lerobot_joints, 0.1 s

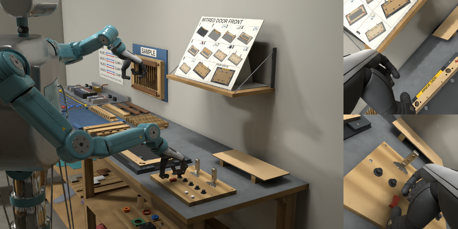R joints 38 1 -45 68 12 -58 21, 539 6 15, 0 0 -100, 92 39 0, 19, tips 16 23 106, 17 70 108, 6 43 75. L joints 24 80 -3 136 63 -93 62, 382 382 316, 0 0 -100, -94 -35 0, 21, tips 16 -22 106, 17 -72 108, 7 -44 74. Torso joints 421. Base. Camera 487 -1513 656, 3 97 -25, 100 -3 0
{"right_j1.pos": 38.0, "right_j2.pos": 0.5, "right_j3.pos": -45.2, "right_j4.pos": 67.8, "right_j5.pos": 11.7, "right_j6.pos": -58.2, "right_j7.pos": 21.4, "right_grip.pos": 19, "right_thumb_x.pos": 16.4, "right_thumb_y.pos": 23.0, "right_thumb_z.pos": 106.5, "right_index_x.pos": 16.9, "right_index_y.pos": 69.9, "right_index_z.pos": 107.6, "right_middle_x.pos": 6.2, "right_middle_y.pos": 43.4, "right_middle_z.pos": 74.5, "left_j1.pos": 23.6, "left_j2.pos": 80.3, "left_j3.pos": -2.5, "left_j4.pos": 135.6, "left_j5.pos": 62.5, "left_j6.pos": -93.4, "left_j7.pos": 61.9, "left_grip.pos": 22, "left_thumb_x.pos": 16.4, "left_thumb_y.pos": -22.2, "left_thumb_z.pos": 106.2, "left_index_x.pos": 16.6, "left_index_y.pos": -71.9, "left_index_z.pos": 107.6, "left_middle_x.pos": 6.6, "left_middle_y.pos": -43.7, "left_middle_z.pos": 74.0, "t1.pos": 420.8, "forward.pos": 0.0, "left.pos": 0.0, "turn_left.pos": 0.0}

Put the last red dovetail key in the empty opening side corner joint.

{"right_j1.pos": 37.9, "right_j2.pos": 0.1, "right_j3.pos": -45.3, "right_j4.pos": 65.2, "right_j5.pos": 11.5, "right_j6.pos": -55.9, "right_j7.pos": 21.1, "right_grip.pos": 13, "right_thumb_x.pos": 17.4, "right_thumb_y.pos": 27.1, "right_thumb_z.pos": 106.3, "right_index_x.pos": 17.9, "right_index_y.pos": 65.1, "right_index_z.pos": 107.6, "right_middle_x.pos": 6.1, "right_middle_y.pos": 43.4, "right_middle_z.pos": 74.8, "left_j1.pos": 23.6, "left_j2.pos": 80.3, "left_j3.pos": -2.5, "left_j4.pos": 135.6, "left_j5.pos": 62.5, "left_j6.pos": -93.4, "left_j7.pos": 61.9, "left_grip.pos": 22, "left_thumb_x.pos": 16.4, "left_thumb_y.pos": -22.1, "left_thumb_z.pos": 106.2, "left_index_x.pos": 16.5, "left_index_y.pos": -72.0, "left_index_z.pos": 107.5, "left_middle_x.pos": 6.6, "left_middle_y.pos": -43.7, "left_middle_z.pos": 74.1, "t1.pos": 420.8, "forward.pos": 0.1, "left.pos": 0.0, "turn_left.pos": 0.0}
